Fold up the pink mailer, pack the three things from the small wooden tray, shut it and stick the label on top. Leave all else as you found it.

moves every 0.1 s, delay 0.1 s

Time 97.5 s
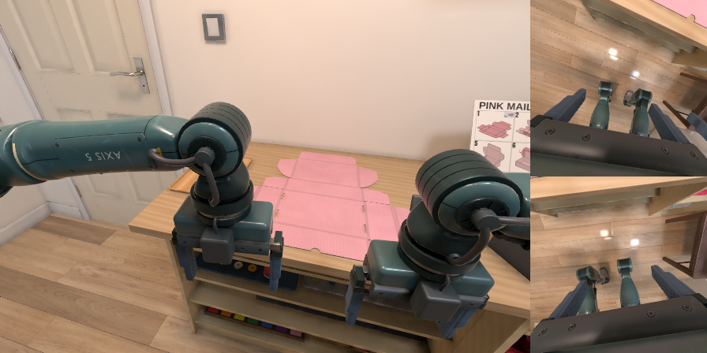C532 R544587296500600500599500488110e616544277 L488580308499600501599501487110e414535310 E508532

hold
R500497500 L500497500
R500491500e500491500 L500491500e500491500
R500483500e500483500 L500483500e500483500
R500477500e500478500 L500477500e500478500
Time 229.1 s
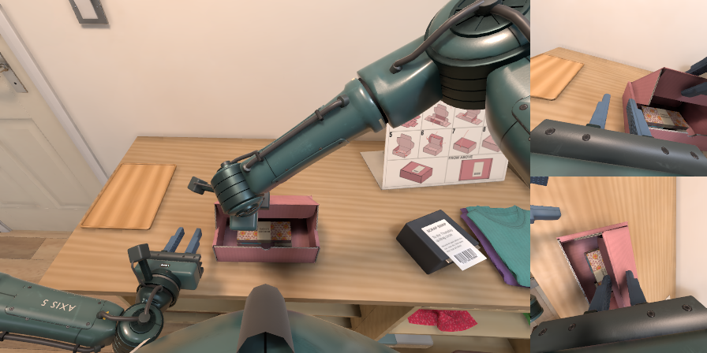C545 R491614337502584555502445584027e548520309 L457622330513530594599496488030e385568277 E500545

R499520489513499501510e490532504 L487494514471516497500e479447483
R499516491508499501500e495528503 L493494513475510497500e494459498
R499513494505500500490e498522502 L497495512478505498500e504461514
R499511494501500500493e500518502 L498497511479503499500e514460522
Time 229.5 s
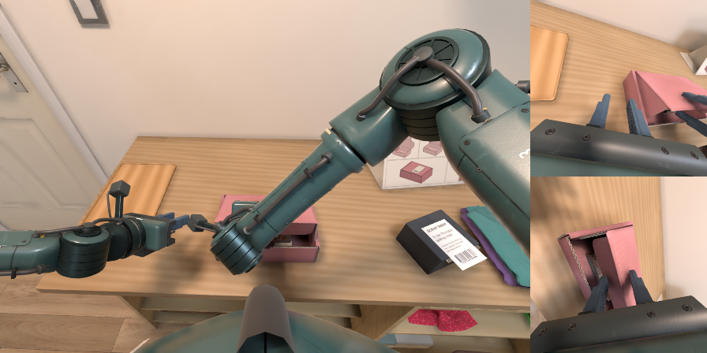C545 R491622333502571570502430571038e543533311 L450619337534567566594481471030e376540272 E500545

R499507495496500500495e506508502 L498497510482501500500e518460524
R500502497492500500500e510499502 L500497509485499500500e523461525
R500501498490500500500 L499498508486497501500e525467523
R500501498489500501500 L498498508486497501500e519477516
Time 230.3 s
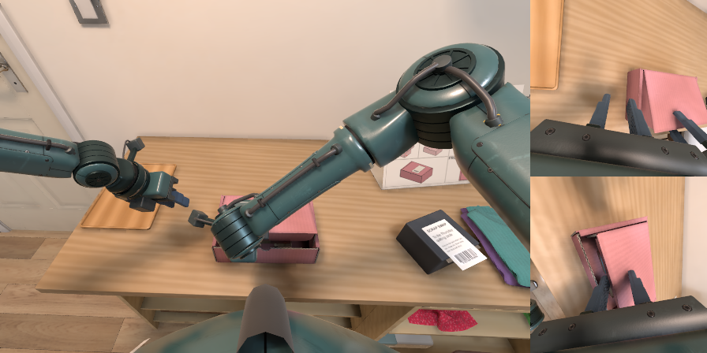C545 R491624330501585553501447585034e550532311 L449616345533590530594471485030e390521288 E500545

R500500496489501501510 L502496508482498500500e505518510
R500500495486501501500 L502497506487498500500e505513508
R500500495482500501516
R500501493484500500500 L500500500499500500500
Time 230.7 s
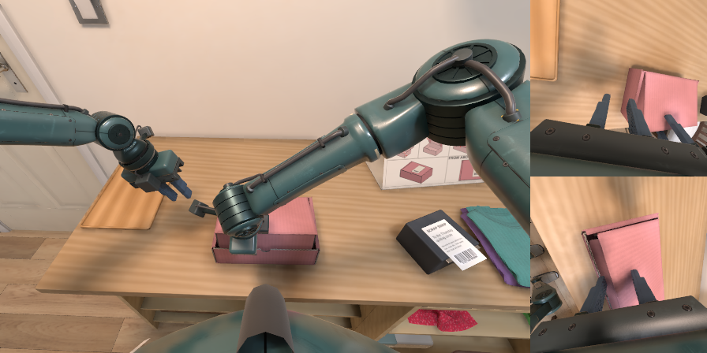C545 R491623328501594535502465594048e555532312 L450615348532594511595468495030e392526291 E500545

R500501492490500500516
R500506492
R500513493499500500509
R501520493
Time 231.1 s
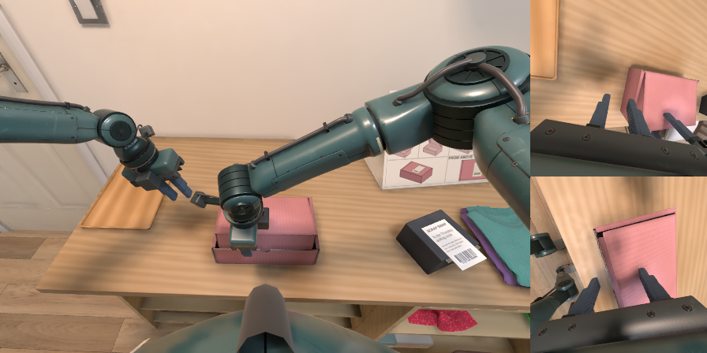C545 R490625325500597523502477597073e556535312 L450615348532594511595468494030e392526291 E500545

R501525495
R500521497e493511500
R500510499
hold
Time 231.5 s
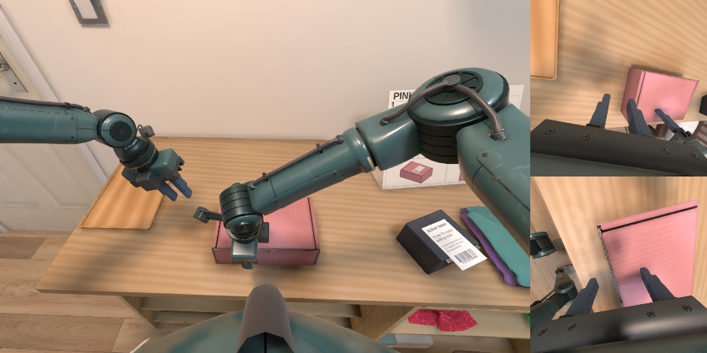C545 R490633323501597523502477597074e553539312 L450615348532594511595468495030e392526291 E500545

hold
R513481498501498500460
R529464496503496501500
R545469495506495502500
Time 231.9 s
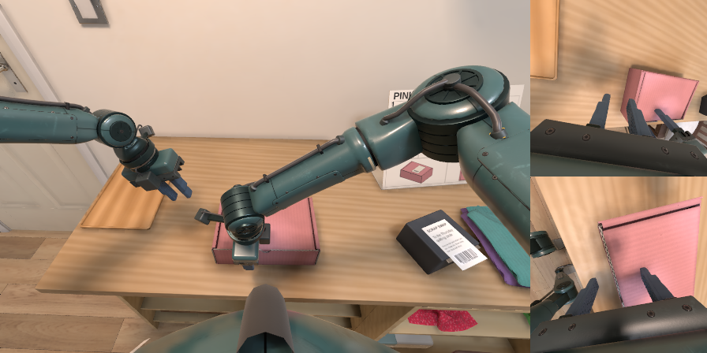C545 R495628322500597524500476597074e561533312 L450615348532594511595468495030e392526291 E500545

R557486493508495501500e553478491
R562493492509495501500e560490485
R561494491509494502500e574510476
R562494490509494502500e584524463
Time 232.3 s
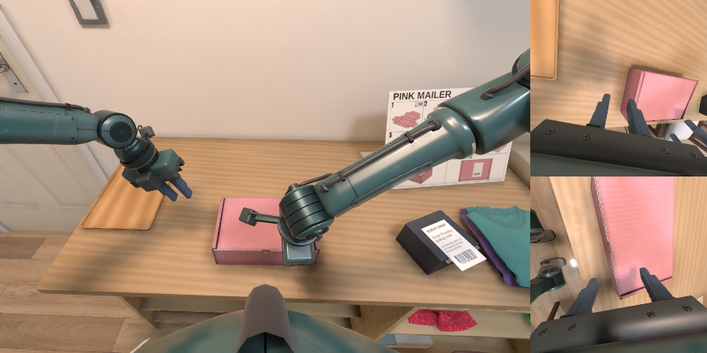C545 R519621319495593536493464593064e589529305 L450615348532594511595468495030e392526291 E500545

R563493493510495501500e581520451
R563494501510496501500e570506442
R562495509509495501500
R562496507509495501500
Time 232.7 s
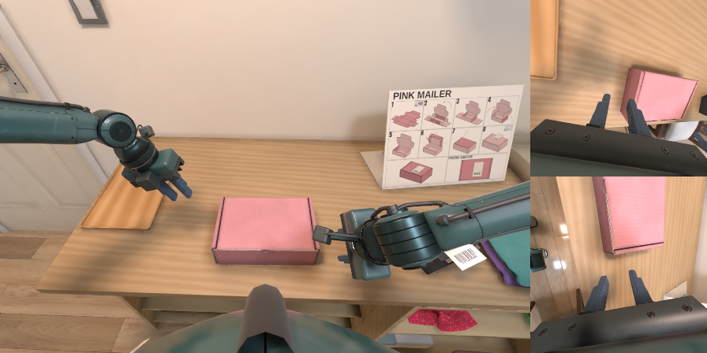C545 R546618319489587548487451586034e620534280 L450615348532594511595468495030e392526291 E500545

R562498499508496501500
R555500490507496501500
R545501483507496502500
R540501480507497502500e505528410
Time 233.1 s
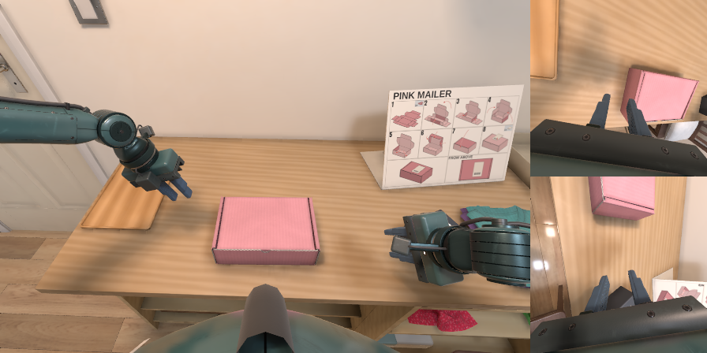C545 R571617317483580557482440578034e635542241 L450615348532594511595468495030e392527291 E500545

R545502480507496501500e495513419
R553502482508495500500e490494435
R543500489507496500500
R524499495504498500500
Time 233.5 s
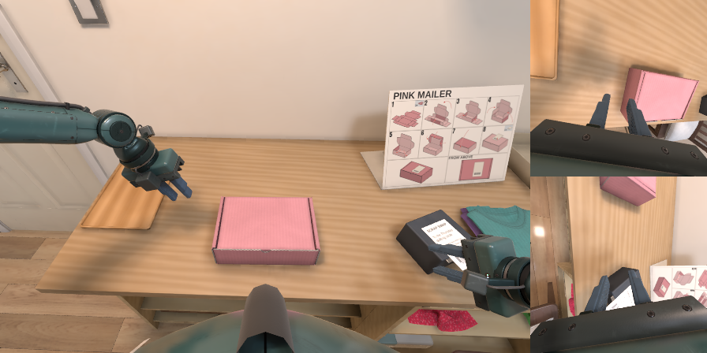C545 R591618310477573565480431570034e633542213 L450615348532594511595468495030e392526291 E500545

R512500499502499500500
R510500499502499500500
R511500498
R511501498501499500500
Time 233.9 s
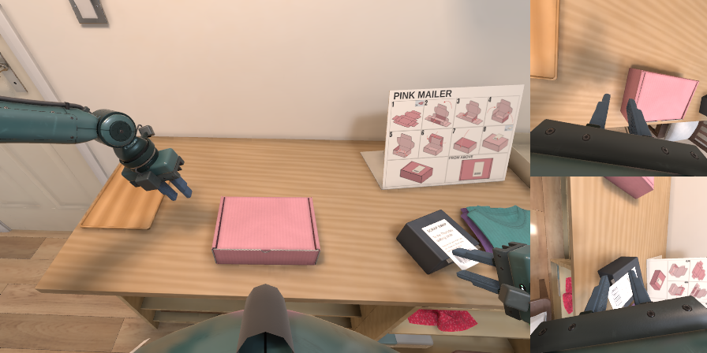C545 R597618309476570567479428567034e632538212 L450615348532594511595468495030e392526291 E500545

R510501499502499500500
R510500498502499500500
R511500498502499501500
R512500498
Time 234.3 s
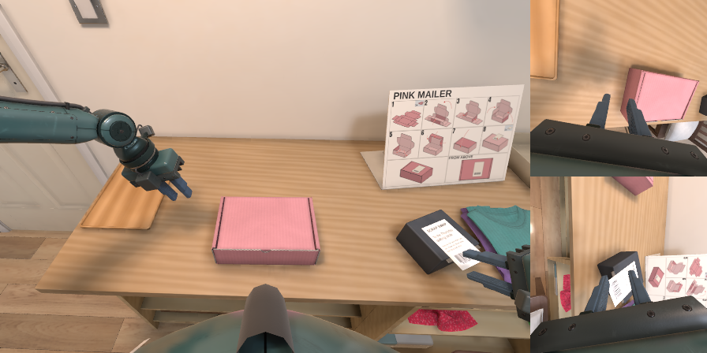C545 R602618308474568569478427564034e633532215 L450615348532594511595468495030e392526291 E500545

R512500499501499500500
R514501499503499500496e501478519
R522504498506498501500e501484521
R531506496509497502500
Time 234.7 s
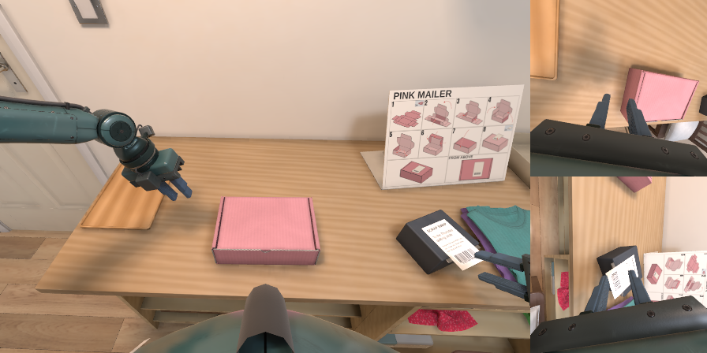C545 R608618308473565571478424561031e633523224 L450615348532594511595468495030e392526291 E500545

R527511496513496505500
R514520501521498509500
R503522504524500510500
R500513504515500505500
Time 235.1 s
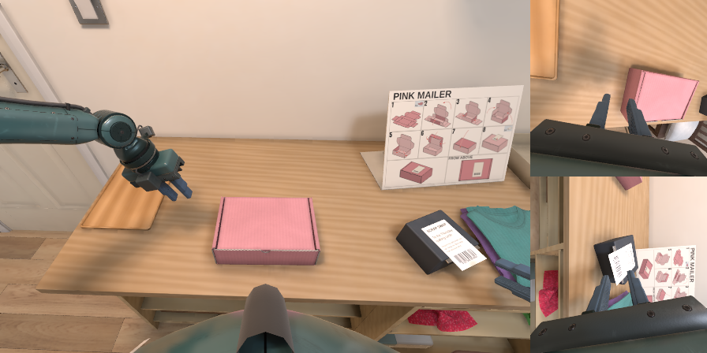C545 R617623307466547581482412544030e635530229 L450615348532594511595468495030e392527291 E500545

hold
hold
hold
hold
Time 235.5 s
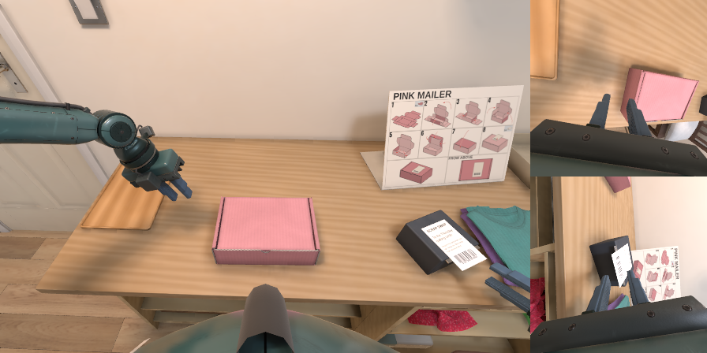C545 R617627308464534587486406532030e636538233 L450615348532594511595468495030e392527291 E500545

hold
R500499500
R500499500
hold
hold
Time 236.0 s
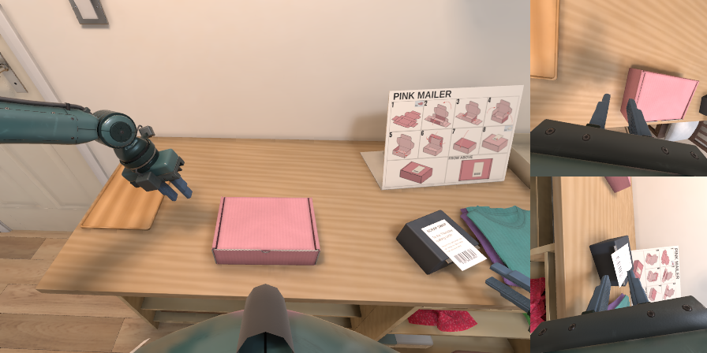C545 R617627308464535587486406532030e636537233 L450615348532594511595468495030e392527291 E500545

R497504506505500503496
R495508511510500505500
R493509514511500504496
R494507515508500503500
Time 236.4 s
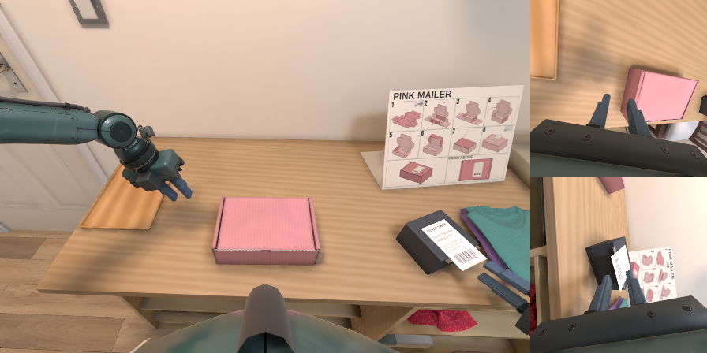C545 R615629312463523590491403521023e635546237 L450615348532594511595468495030e392527291 E500545

R493505516505500502496
R494503516
R496502510501500500496
hold
